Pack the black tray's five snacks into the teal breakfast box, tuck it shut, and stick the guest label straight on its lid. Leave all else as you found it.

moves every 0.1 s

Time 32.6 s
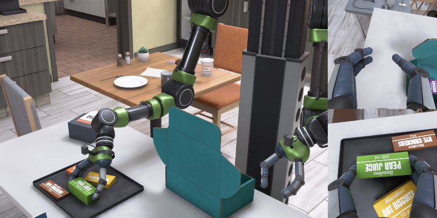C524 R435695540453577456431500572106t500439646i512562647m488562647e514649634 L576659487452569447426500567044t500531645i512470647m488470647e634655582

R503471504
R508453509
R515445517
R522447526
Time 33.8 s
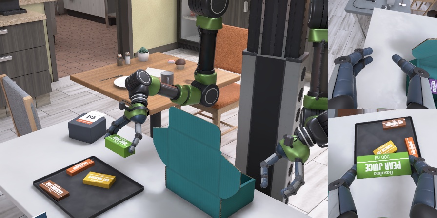C524 R463671572453576456431500573106t500439646i512562647m488562647e542658658 L576659487452569447426500567044t500531645i512470647m488470647e634655582

R546498540
R545498530
R544499521
R544499511
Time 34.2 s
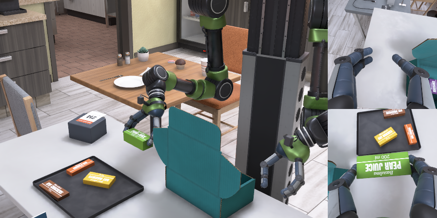C524 R480670584453577456432500573106t500439646i512562647m488562647e558656669 L576659487452569447426500567044t500531645i512470647m488470647e634655582

R543499503
R543499494500501500500
R542499485
R541499475
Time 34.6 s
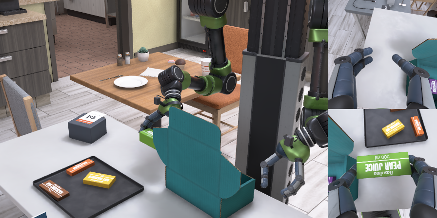C524 R493670582452577457432499574106t500439646i512562647m488562647e563653680 L576659487452569447426500567044t500531645i512470647m488470647e634655581

R540499466
R540500457
R540500450
R540499446499500500500
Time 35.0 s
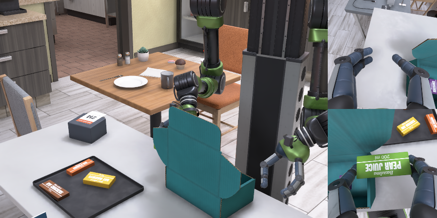C524 R508671566452577457433499574106t500439646i512562647m488562647e553654681 L576659487452569447426500567044t500531645i512470647m488470647e634655581

R540499444
R541499444499501499500
R541500444
R540499444
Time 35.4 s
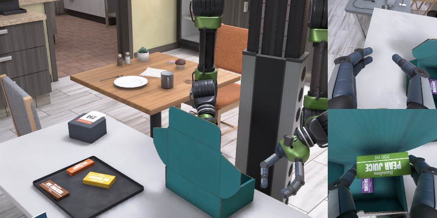C524 R522671547452577458434500575106t500439646i512562647m488562647e545657667 L576659487452569447426500567044t500531645i512470647m488470647e634655582

R538499447
R527499463
R514499481
R504499496
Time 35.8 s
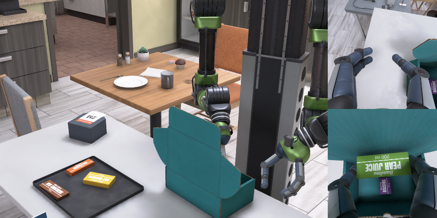C524 R530671534452577457434500575106t500439646i512562647m488562647e544657653 L576659486452569447426500567044t500531645i512470647m488470647e634655582

hold
hold
hold
hold
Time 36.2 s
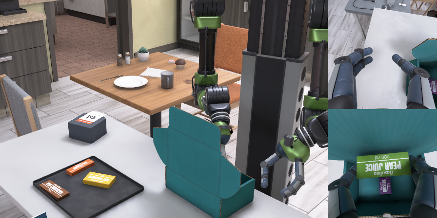C524 R530671535452577457433500575106t500439646i512562647m488562647e544657653 L576659487452569447426500567044t500531645i512470647m488470647e634655582

R499518501
R498537502
R497553503
R497554503
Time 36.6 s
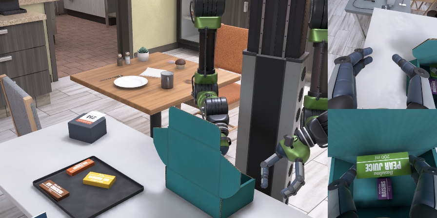C524 R529683535452577457433500575106t500439646i512562647m488562647e544658656 L576659487452569447426500567044t500531645i512470647m488470647e634655582

R498547503
R499536502t500507501i500494501m500493501
R500521502t500502500i500498500m500498500
Rt500499500i500501500m500501500
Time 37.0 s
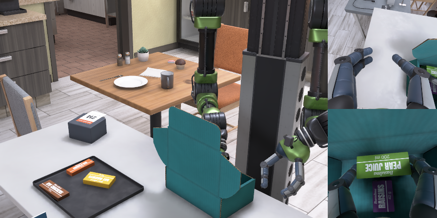C524 R529695535452577457433500575107t500438645i512563647m488563647e544658659 L576659487452569447426500567044t500531645i512470647m488470647e634655582

Rt500498500i500502500m500502500
R500499501t500497500i500503500m500503500
R500499501t500496500i500504500m500504500
Ri500502500m500501500
Rt500497500i500501500m500501500
Rt500498500
Rt500498500
Ri500501500
hold
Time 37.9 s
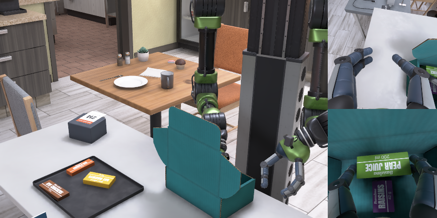C524 R529695535452577457433500575120t500431645i512568647m488567647e544658659 L576659487452569447426500567044t500531645i512470647m488470647e634655582

hold
R501481501m500501500
R501462502
R502444504
R501440509t500503500i500496500m500496500
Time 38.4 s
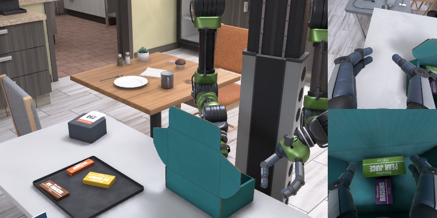C524 R529685535452577457433501574120t500431645i512568647m488568647e544658658 L576659487452569447426500567044t500531645i512470647m488470647e634655582

R492449519500499501500t500504501i500497501m500498501
R481463530501497501500t500503500i500497500m500498500
R468480543501495501500t500503501m500498501
R461490550501494501500t500507502i500495501m500494501
